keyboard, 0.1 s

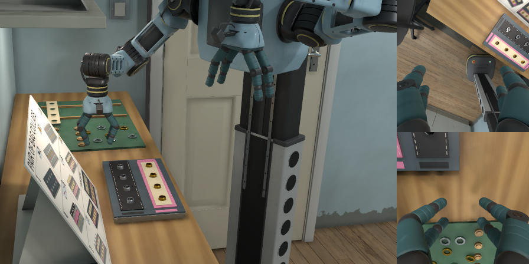R -267 568 1478, 0 100 -1, -97 0 -26, 49, tips 19 -32 131, 19 33 131, -19 32 131, -19 -33 131. L 99 284 1084, 0 100 0, -72 0 69, 112, tips 19 66 131, 19 -66 131, -19 -66 131, -19 66 131. Base. Camera 1494, 2 34 94, 100 -5 0

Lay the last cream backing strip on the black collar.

R> a18 w23 q1
